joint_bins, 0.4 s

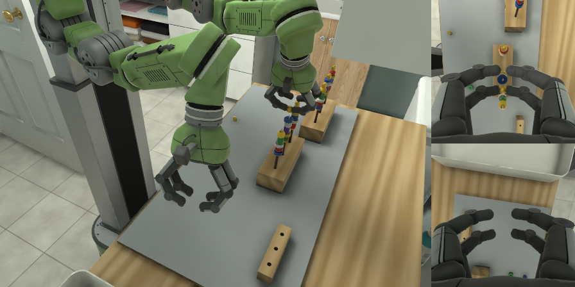R joints 14 -12 85 42 112 133 -80, 512 -387 208, 6 -33 -94, -98 -18 0, 24, tips 18 -21 130, 18 20 131, -18 20 130, -18 -20 130. L joints -32 35 46 24 95 154 -40, 569 -18 216, 0 36 -93, 100 0 0, 6, tips 18 11 131, 18 -11 131, -18 -12 131, -18 12 131. Torso joints 797. Base. Camera 713 -689 649, -36 68 -64, 88 47 0

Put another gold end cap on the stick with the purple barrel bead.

128 127 126 129 129 126 130 49 128 128 128 128 128 128 128 128 128 128 128 128 130 120 128 133 136 118 135 13 128 128 128 128 128 128 128 128 128 128 128 128 131 128 128 128
